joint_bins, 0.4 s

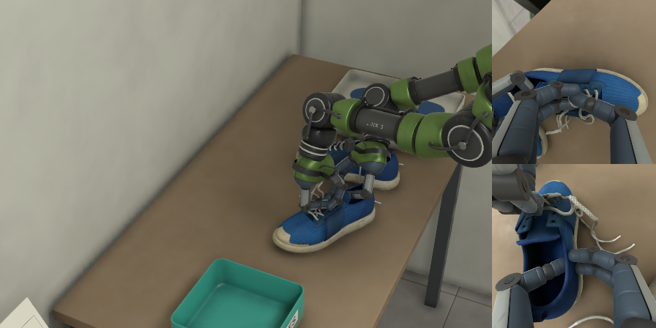R joints -13 12 51 57 -78 11, 499 36 51, 38 55 -74, 82 -57 0, 0, tips 0 -13 125, 12 2 126, -12 7 129. L joints -15 13 67 -25 -81 -107, 495 120 83, -27 -17 -95, 52 81 -29, 0, tips 0 2 129, 12 0 129, -12 -2 130. Torso joints 822. Base. Camera 22 1438 1213, 37 -72 -59, -89 -45 -1

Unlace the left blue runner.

128 128 128 128 128 128 0 128 128 128 128 128 128 128 128 128 131 134 123 128 128 125 0 128 128 128 128 128 128 128 128 128 128 128 128 128
